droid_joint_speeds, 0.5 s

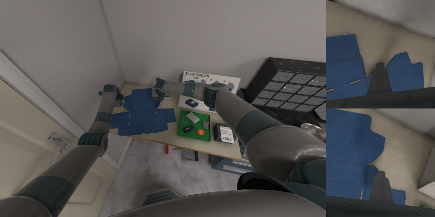R joints 67 17 -90 60 51 -60 60, 809 -143 77, 41 -7 -91, -10 -99 3, 0. L joints 44 0 -12 54 4 -73 95, 835 181 76, 41 0 -91, 91 -8 41, 0. Torso joints 924. Base. Head -12 50. Camera 130 -17 794, 63 -13 -77, -21 -98 0

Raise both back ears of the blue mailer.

[-0.04, -0.17, 0.06, -0.18, 0.05, 0.11, -0.04, 1.00, 0.00, -0.09, -0.03, -0.05, 0.09, 0.06, 0.05, 1.00, -0.002, 0.000, 0.000, 0.000, 0.00, 0.00]
